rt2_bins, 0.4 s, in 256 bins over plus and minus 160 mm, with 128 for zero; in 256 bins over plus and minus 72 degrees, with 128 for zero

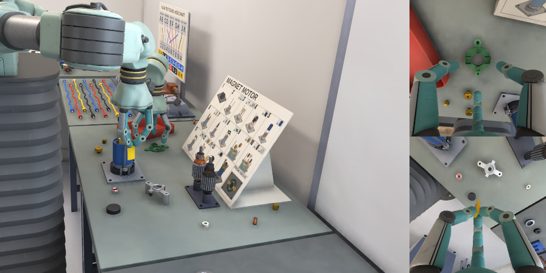R 352 -280 989, 0 2 -100, 31 -95 -2, 5, tips 0 -11 146, 9 5 146, -9 6 146. L 507 83 851, 0 0 -100, 62 -78 0, 78, tips 0 47 146, 41 -23 147, -41 -24 146. Base. Camera 136 -1222 1378, 37 86 -36, 93 -37 8

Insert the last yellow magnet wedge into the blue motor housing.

0 136 193 153 129 129 111 255 128 128 128 128 128 128 128 128 128 128 128 128 128 128 128 115 128 128 128 128 128 128 128 128 128 128 128 128
